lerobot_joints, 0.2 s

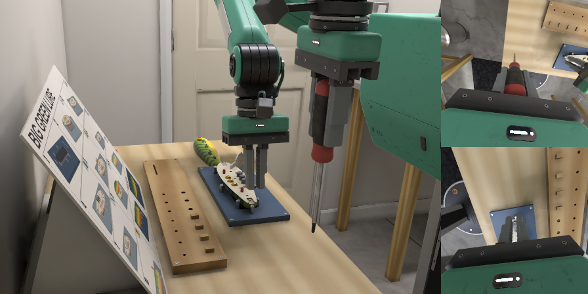R joints 118 11 -117 107 -67 54 174, 487 58 64, 0 17 -99, 100 -1 0, 9. L joints 124 58 -101 115 114 -98 57, 486 277 230, -1 0 -100, 0 -100 0, 29. Torso joints 569. Base. Camera 747 725 387, -26 -90 -34, -96 26 3
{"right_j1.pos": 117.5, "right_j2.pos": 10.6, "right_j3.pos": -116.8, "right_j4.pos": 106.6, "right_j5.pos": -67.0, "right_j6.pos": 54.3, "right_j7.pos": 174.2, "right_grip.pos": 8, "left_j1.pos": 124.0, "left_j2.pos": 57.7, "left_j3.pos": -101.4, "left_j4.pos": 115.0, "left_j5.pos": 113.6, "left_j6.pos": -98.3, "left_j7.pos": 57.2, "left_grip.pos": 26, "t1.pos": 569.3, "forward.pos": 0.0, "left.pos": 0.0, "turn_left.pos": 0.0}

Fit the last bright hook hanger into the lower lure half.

{"right_j1.pos": 117.6, "right_j2.pos": 10.0, "right_j3.pos": -118.5, "right_j4.pos": 106.9, "right_j5.pos": -67.2, "right_j6.pos": 52.1, "right_j7.pos": 174.2, "right_grip.pos": 6, "left_j1.pos": 124.1, "left_j2.pos": 57.7, "left_j3.pos": -101.3, "left_j4.pos": 115.0, "left_j5.pos": 113.7, "left_j6.pos": -98.3, "left_j7.pos": 57.3, "left_grip.pos": 17, "t1.pos": 569.1, "forward.pos": 0.0, "left.pos": 0.0, "turn_left.pos": 0.0}
